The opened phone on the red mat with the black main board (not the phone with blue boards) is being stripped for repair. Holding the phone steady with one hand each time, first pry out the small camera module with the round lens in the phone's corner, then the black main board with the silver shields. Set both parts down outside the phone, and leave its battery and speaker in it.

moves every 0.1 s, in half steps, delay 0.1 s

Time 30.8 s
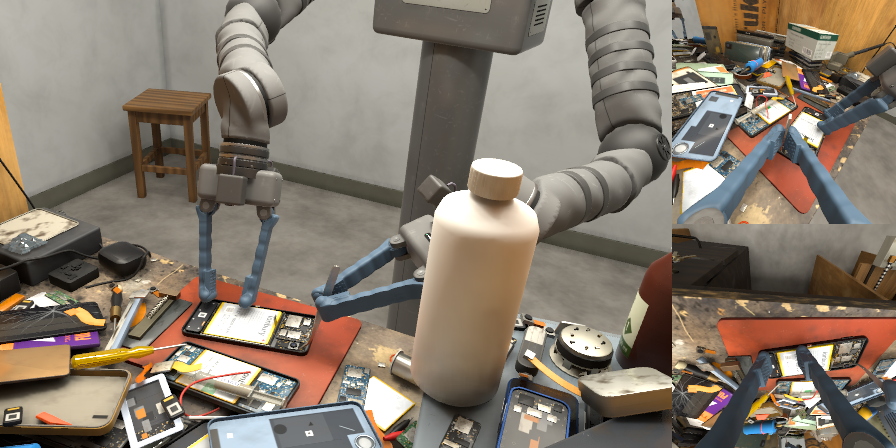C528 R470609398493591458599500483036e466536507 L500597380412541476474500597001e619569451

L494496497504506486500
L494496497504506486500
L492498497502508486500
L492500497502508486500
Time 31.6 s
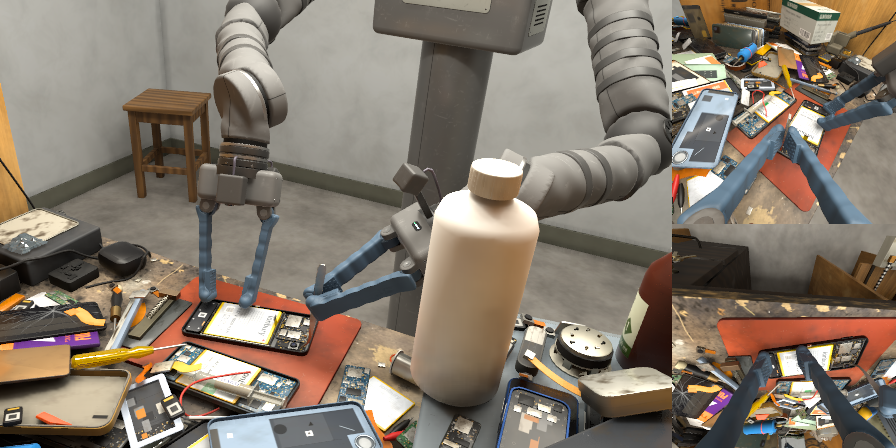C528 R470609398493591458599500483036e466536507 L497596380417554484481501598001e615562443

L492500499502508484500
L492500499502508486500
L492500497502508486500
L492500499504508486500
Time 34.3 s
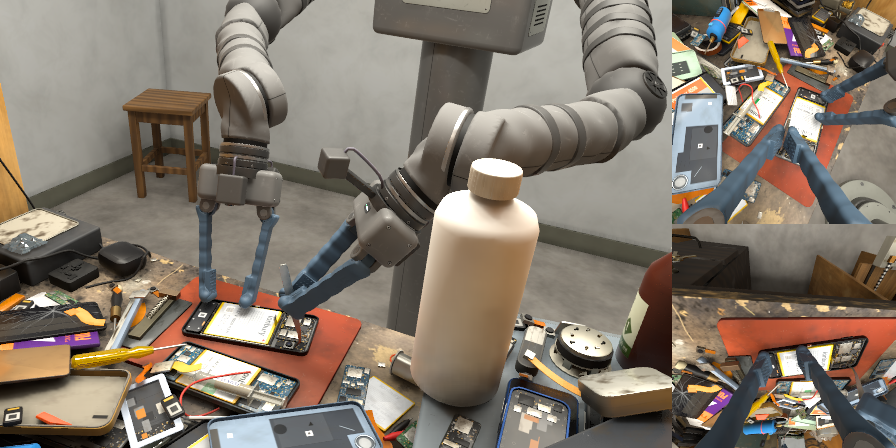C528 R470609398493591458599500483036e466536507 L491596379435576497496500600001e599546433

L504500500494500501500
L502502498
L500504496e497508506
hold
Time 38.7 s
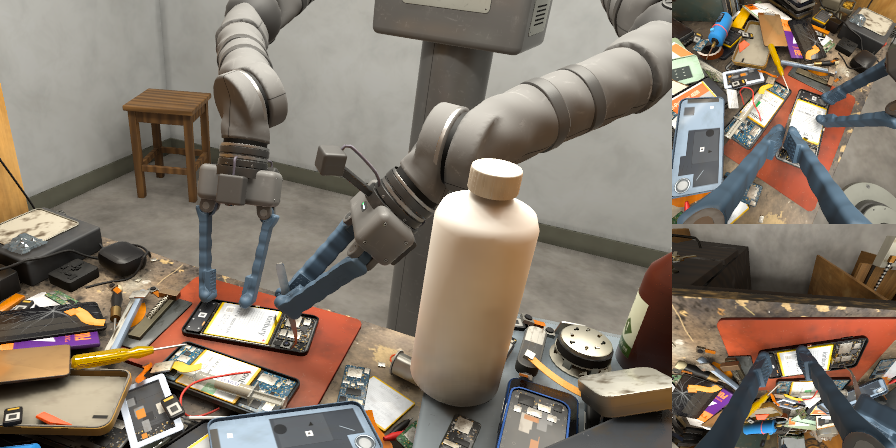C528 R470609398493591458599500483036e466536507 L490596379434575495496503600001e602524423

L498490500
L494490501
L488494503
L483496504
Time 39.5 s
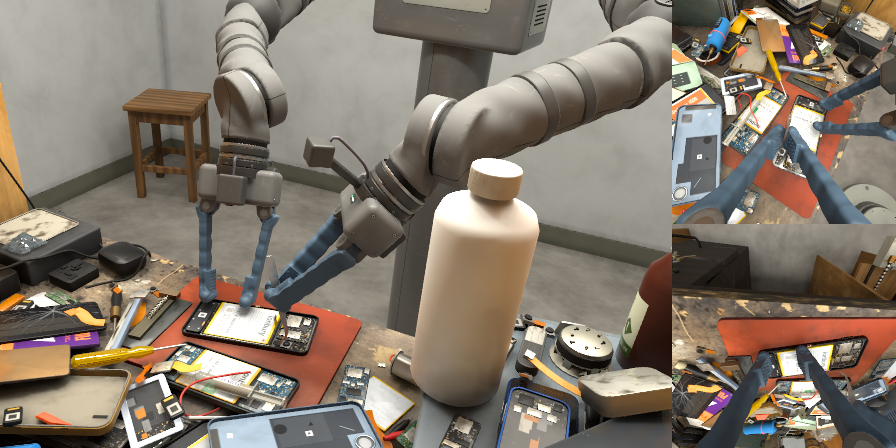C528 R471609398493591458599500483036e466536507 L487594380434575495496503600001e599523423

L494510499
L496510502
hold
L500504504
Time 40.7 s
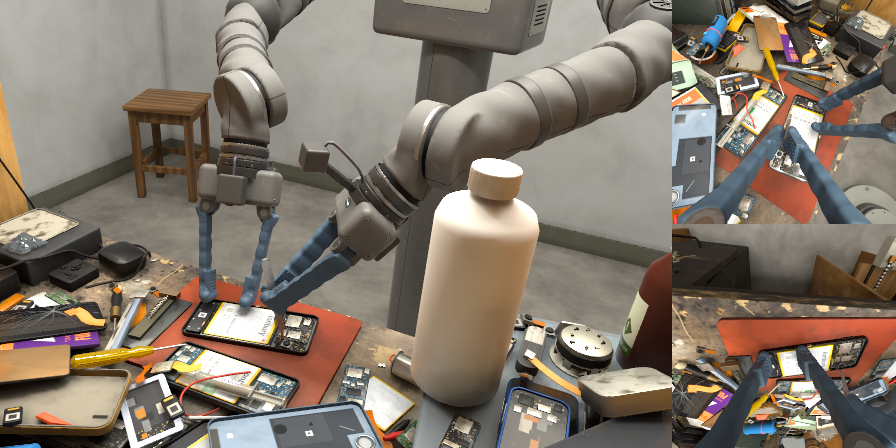C528 R471609398493591458599500483036e466536507 L486596381434575495496503600001e599524423

hold
hold
L500498498
L502494496
L504490496
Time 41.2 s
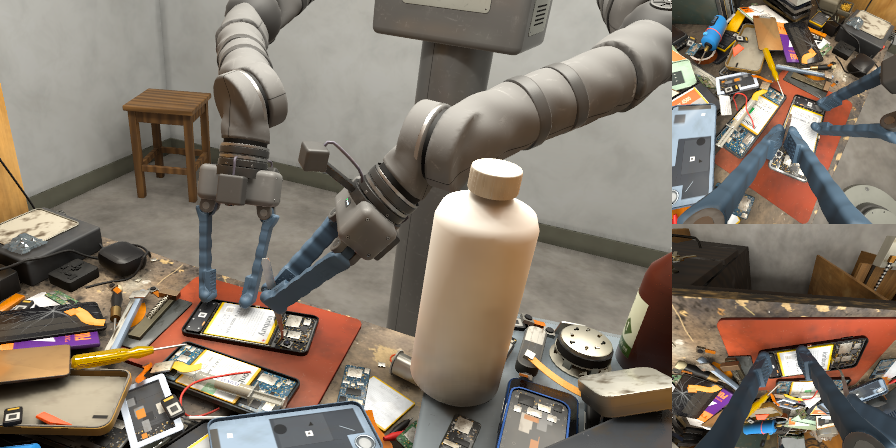C528 R471609398493591458599500483036e466536507 L486596381434575495496503600001e599524423

L508488497
L514492498
L519496496
L523498497
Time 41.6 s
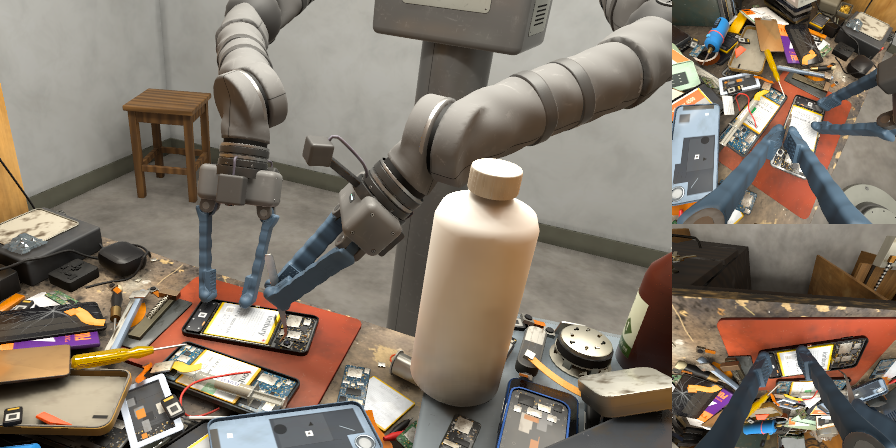C528 R471609398493591458599500483036e466536507 L488594380434575495496503600001e601523423

L521500496
L517504496
L510508497
L504510498
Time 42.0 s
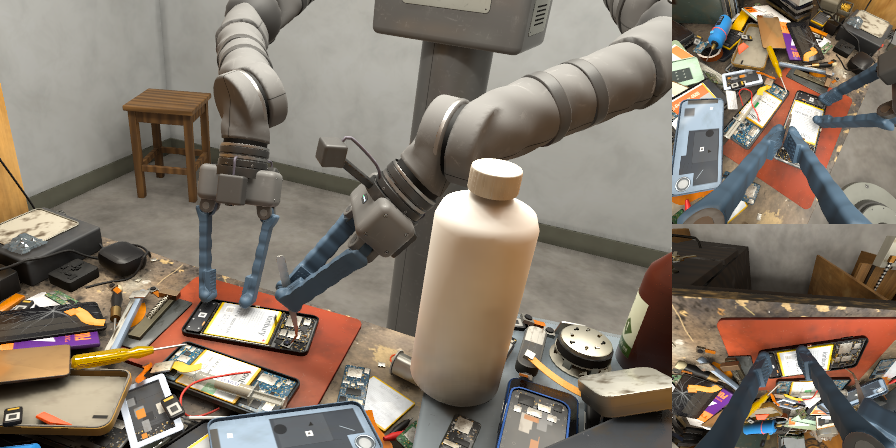C528 R471609398493591458599500483036e466536507 L491595380434575495496503600001e604523422

L502510500
L498508502
hold
L494502501
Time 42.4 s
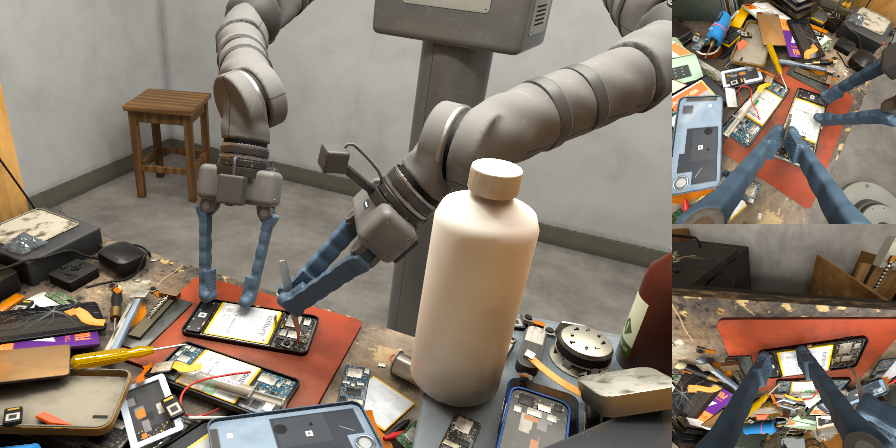C528 R471609398493591458599500483036e466536507 L491596380434575495496503600001e603523423

hold
L496500502
hold
hold
hold
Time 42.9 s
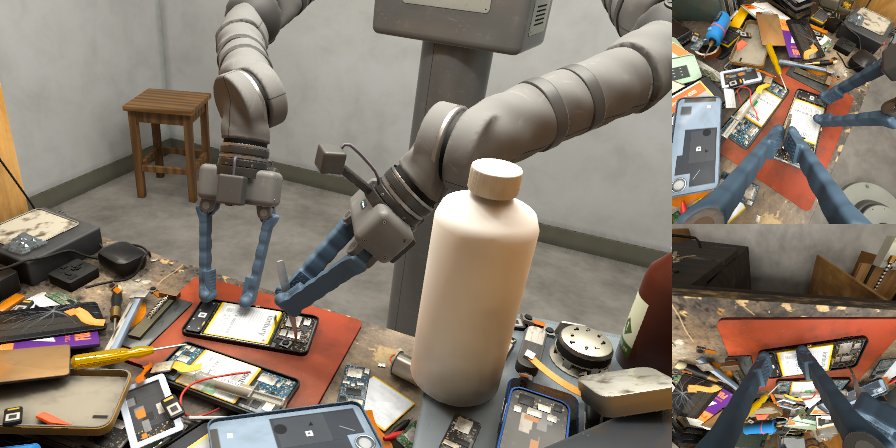C528 R471609398493591458599500483036e466536507 L490596380434575495496503600001e603523423

hold
hold
L498498502
L498496502
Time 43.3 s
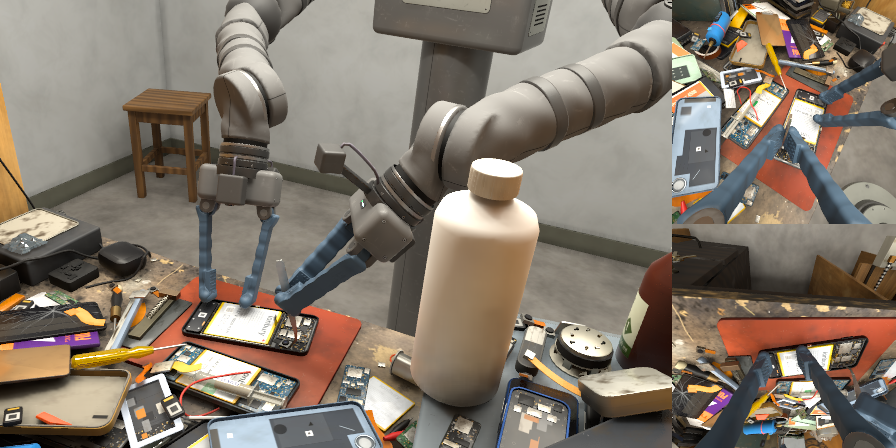C528 R471609398493591458599500483036e466536507 L490596380434575495496503600001e603523423

L498494502
L498494500
L498496500
L496496500
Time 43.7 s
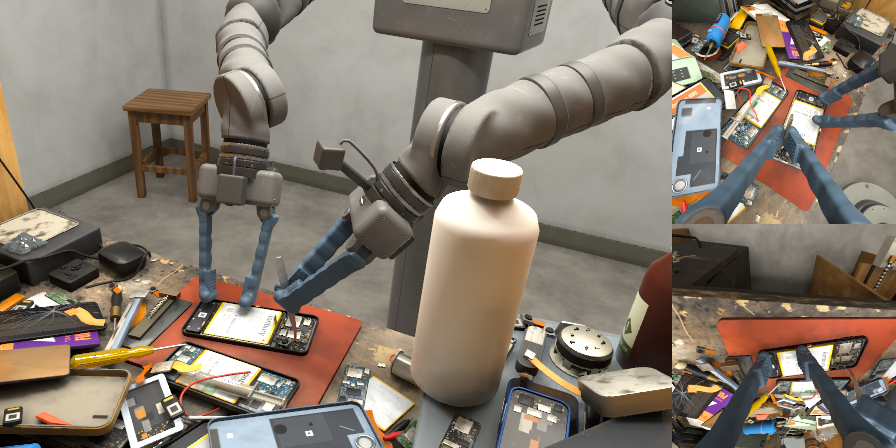C528 R470609398493591458599500483036e466536507 L490595380434575495496503600001e603523422

L496496500
L496494500
L496496500
L496498500
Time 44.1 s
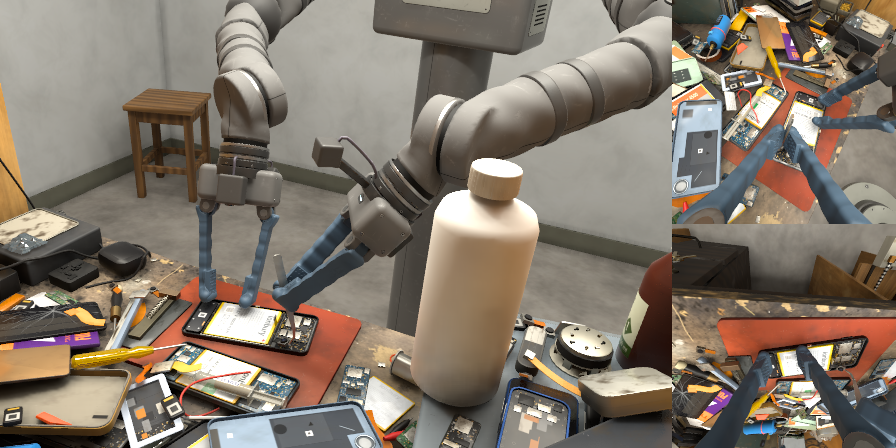C528 R470609398493591458599500483036e466536507 L489594380434575495496503600001e602522422

L496498498
L495498495
hold
hold
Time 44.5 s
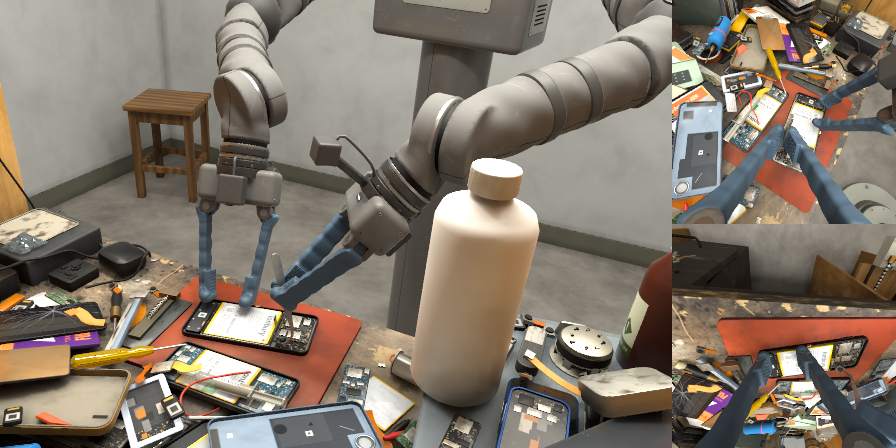C528 R470609398493591458599500483036e466536507 L489594380434575495496503600001e602522422

L498502498
hold
hold
hold
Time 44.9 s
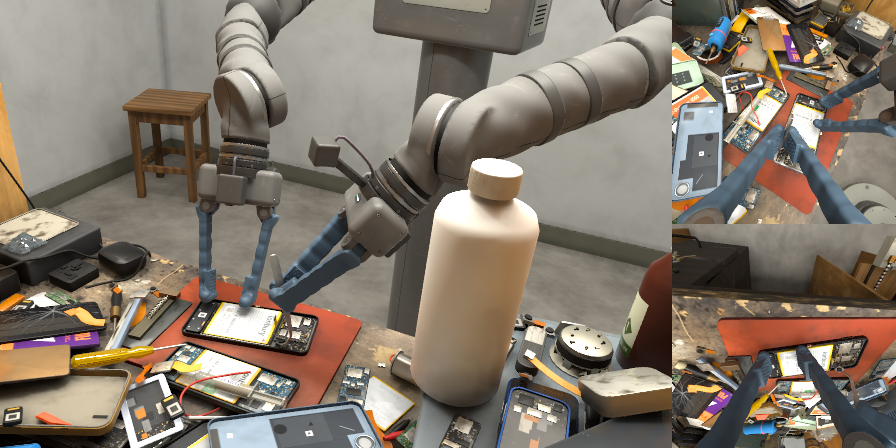C528 R470609398493591458599500483036e466536507 L489594379434575495496503600001e601523423

hold
L498500500
L496500500
hold
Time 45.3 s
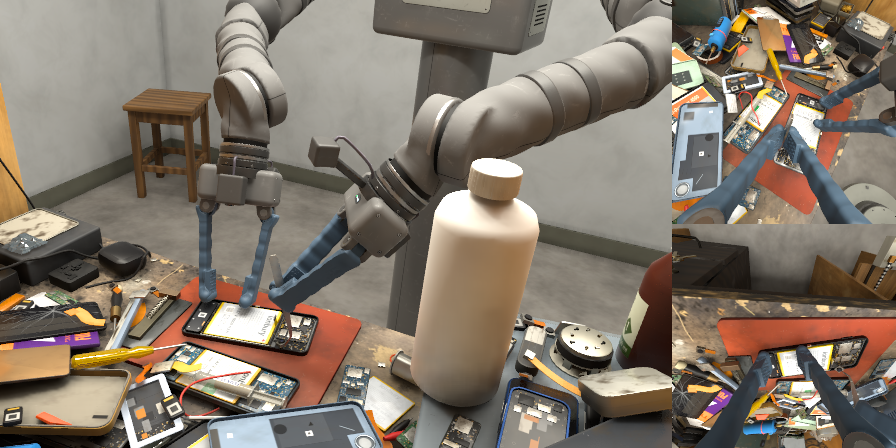C528 R470609398493591458599500483036e466536507 L488594379434575495496503600001e601523423

L494500499
hold
L494502497
L494502497
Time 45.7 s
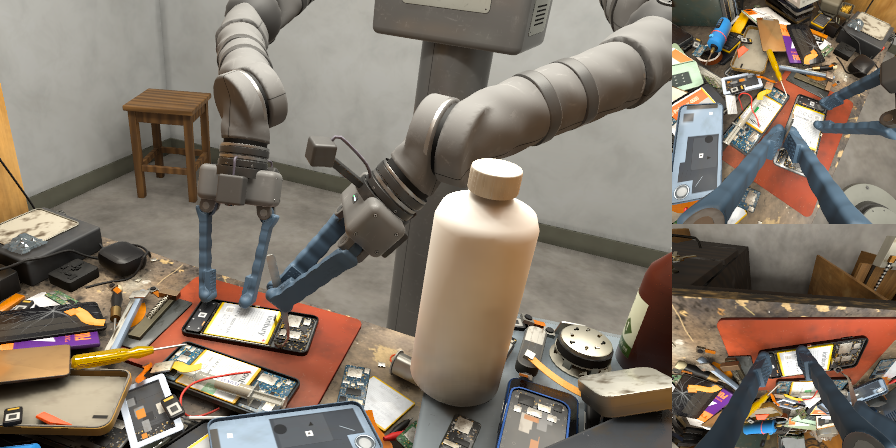C528 R470609398493591458599500483036e466536507 L488594379434575495496503600001e600523423

hold
L496502500
L496502500
L496504498
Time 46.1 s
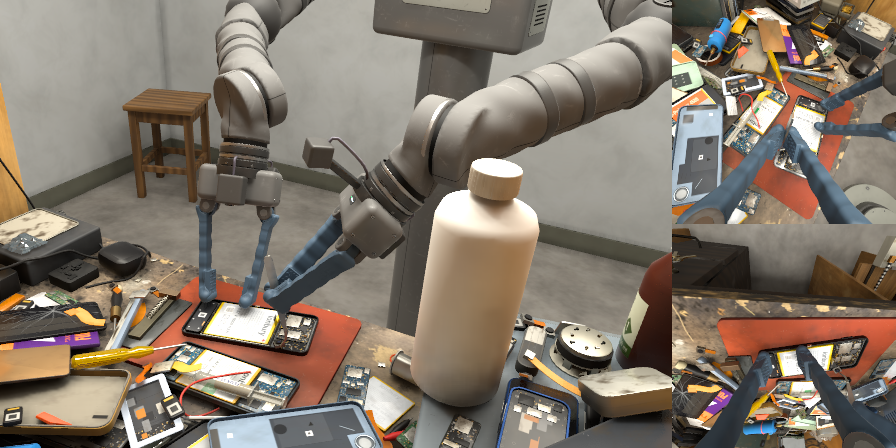C528 R470609398493591458599500483036e466536507 L487594379434575495496503600001e599523423

hold
L498504498
hold
hold
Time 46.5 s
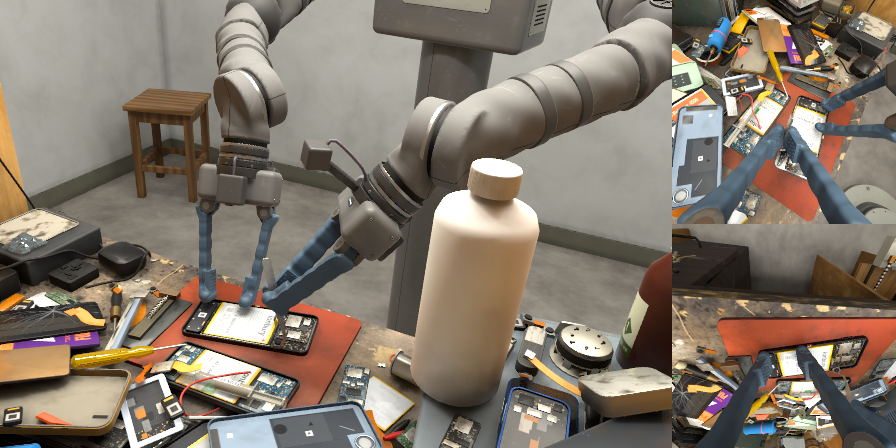C528 R470609398493591458599500483036e466536507 L487595379434575495496503600001e598523423

hold
hold
hold
Le496482496
Le493464493
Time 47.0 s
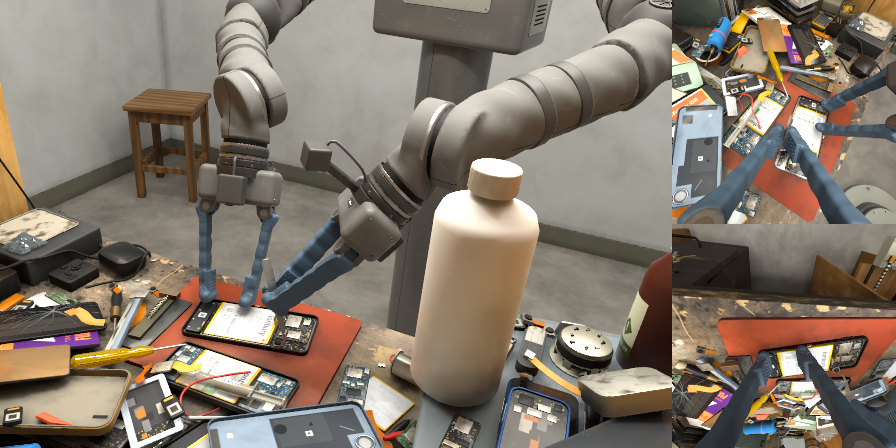C528 R470609398493591458599500483036e466536507 L487595379434575495496503600001e598523423

Le487450490
Le485448492
Le481448494
Le480450496
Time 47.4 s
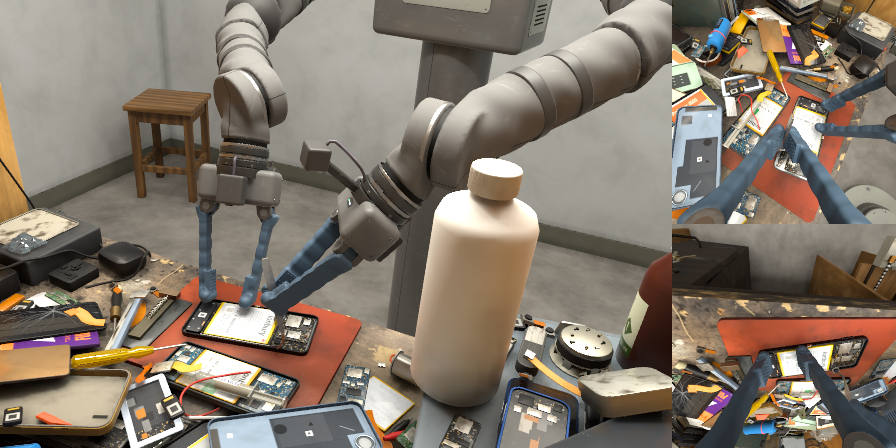C528 R470609398493591458599500483036e466536507 L486595379434575495496503600001e596516422

Le478452497
Le476454499
L500500500e474456501
Le473460503
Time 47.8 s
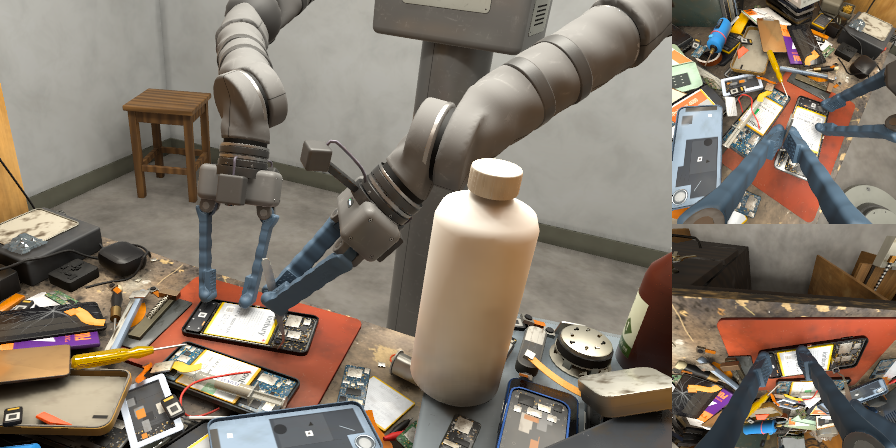C528 R470609398493591458599500483036e466536507 L487595379434575495496503600001e593508422

hold
L500498496
L501500492
L499498492
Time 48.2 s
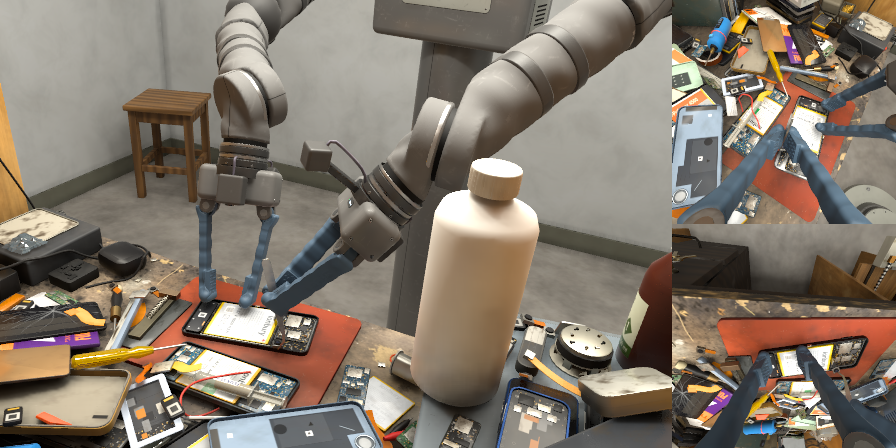C528 R470609398493591458599500483036e466536507 L487595378434575495496503600001e590505422

L499498492
L501494494
L500490496
L502490500500496500500
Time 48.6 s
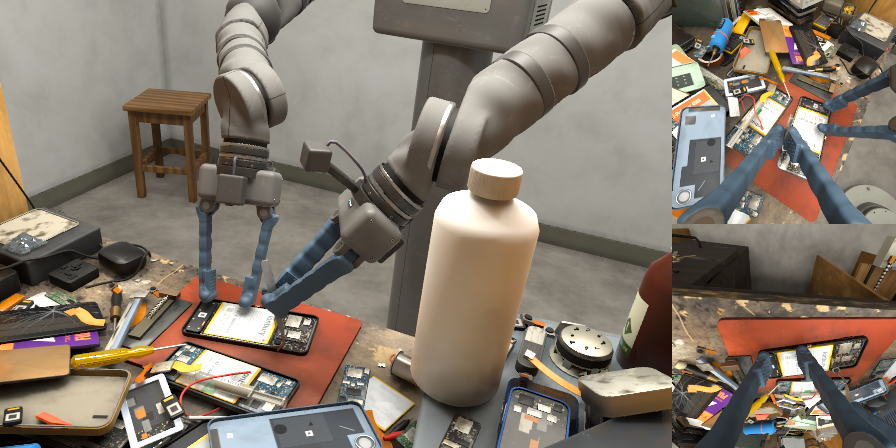C528 R470609398493591458599500483036e466536507 L487594377434575495496503600001e590506422

L500492502500490502500
L502496504497480506500
L501498506497470508500
L503498508497462510500
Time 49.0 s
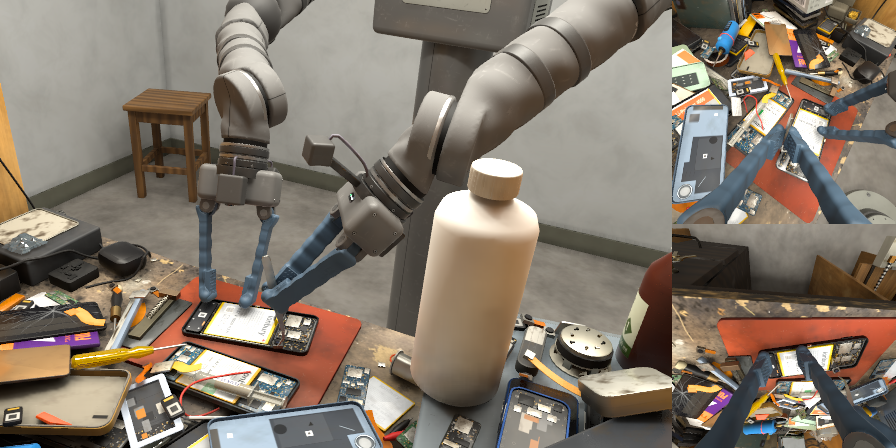C528 R470609398493591458599500483036e466536507 L487593378433574489488504599001e591501422

L501496510499460512500
L501496508499464510500
L504498504497468508500e468454512
L506498501497472506500e481474508
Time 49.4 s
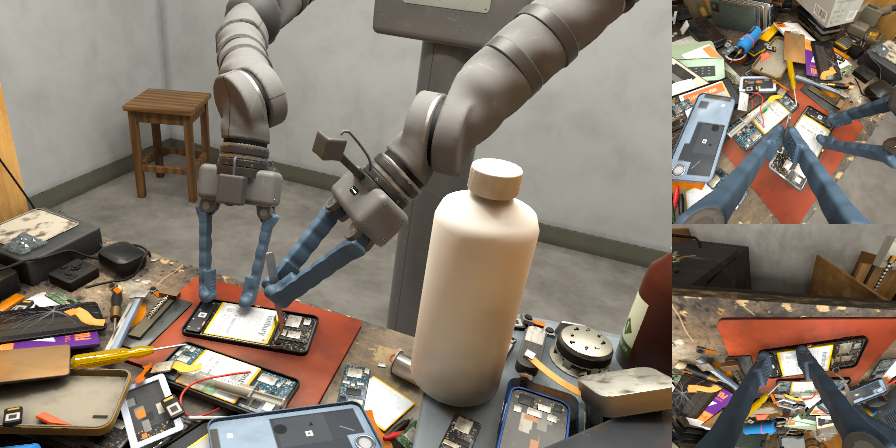C528 R470609398493591458599500483036e466536507 L487593379433570476470503595001e588494422

L508502499498470504500e494488503
L512504503498462504500e498496502
L509504507497458506500e500508498
L509504509495456507500e506520497
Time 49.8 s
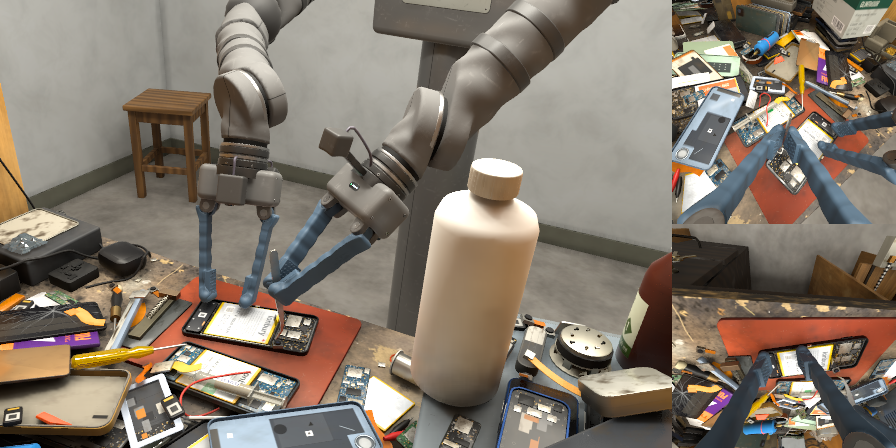C528 R470609398493591458599500483036e466536507 L488592379436567462452504588001e586491423

L507504511495458509500e511536493
L507506513493460509500e513550493
L505506513493462509500e513560493
L505506511491462509500e511568495
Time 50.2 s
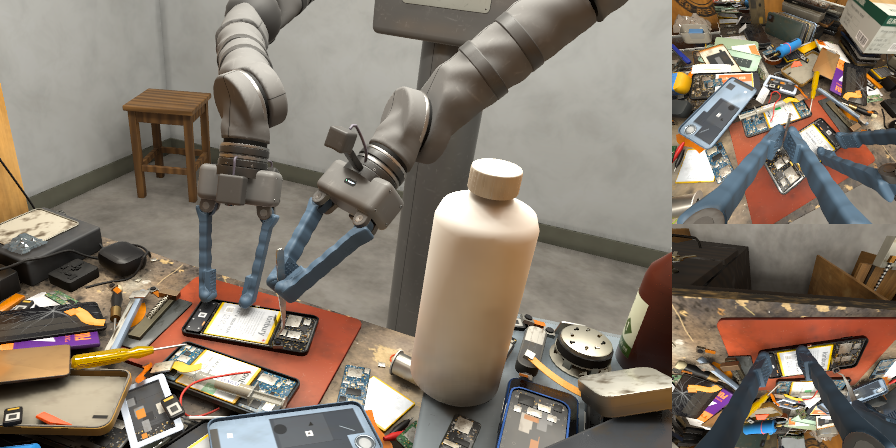C528 R470609398493591458599500483036e466536507 L489593381443563447434504575001e588497422

L505504511491466509500e508568499
L505504509493472509500e504560500
L503502506493480507500e502546502
L502500502496488504500e500528502
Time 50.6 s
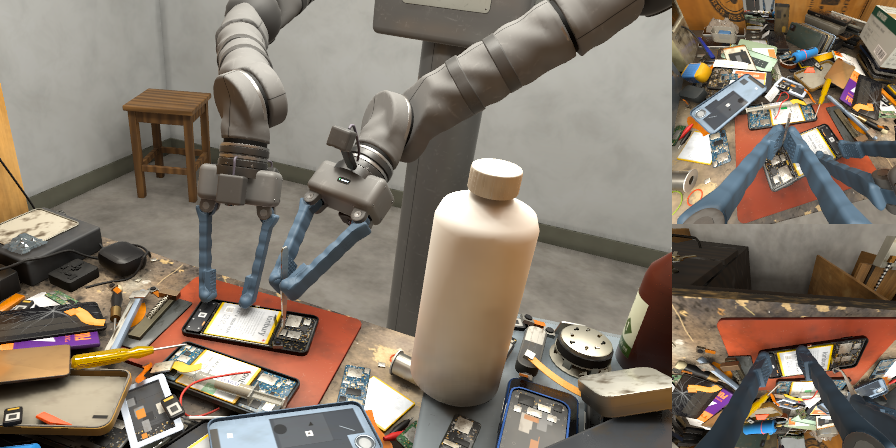C528 R470609398493591458599500483036e466536507 L489594383450558436422503563001e589506422

L500500500498494502500
L500500500
hold
hold
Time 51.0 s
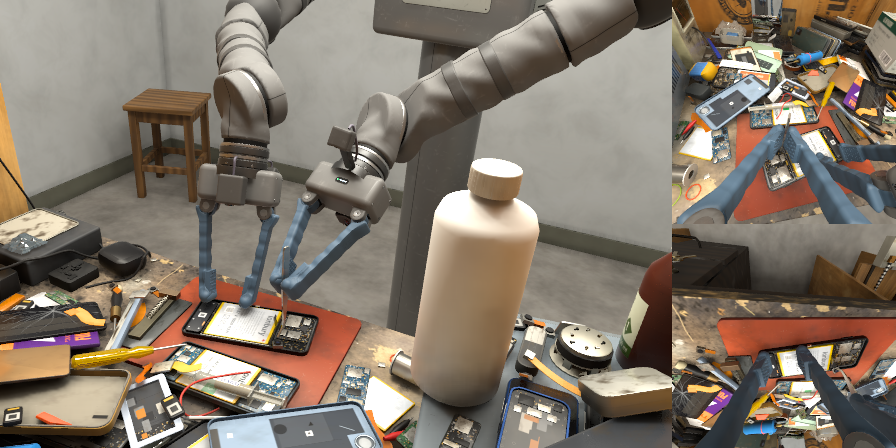C528 R470609398493591458599500483036e466536507 L489594383451557434421503561001e589508422

L500502500
L500506500
L500508498
L498508498
L498508498
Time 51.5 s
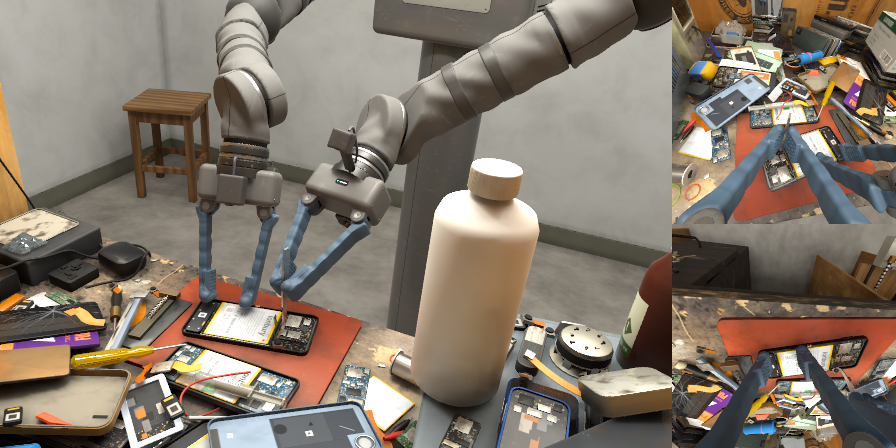C528 R470609398493591458599500483036e466536507 L489595383451557434421503561001e589509423

hold
L500506500
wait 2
L500502500
L500500498
hold
L500500496
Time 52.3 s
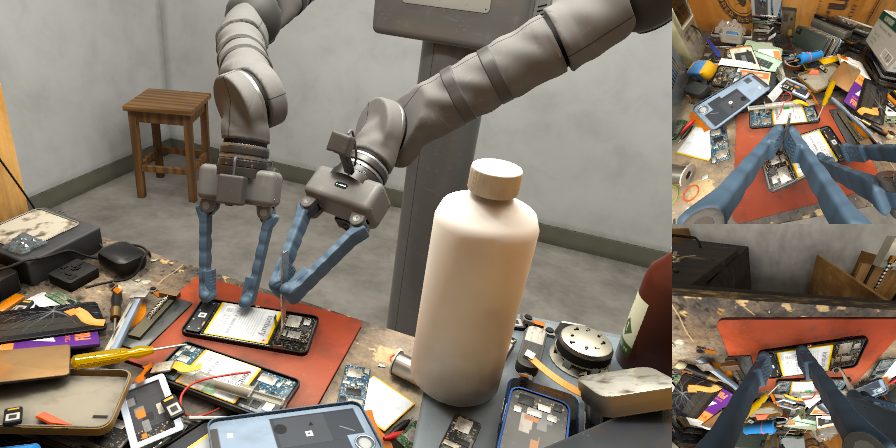C528 R470609398493591458599500483036e466536507 L489595383451557434421503561001e588509423

L501498494
hold
L501498494
L501498494
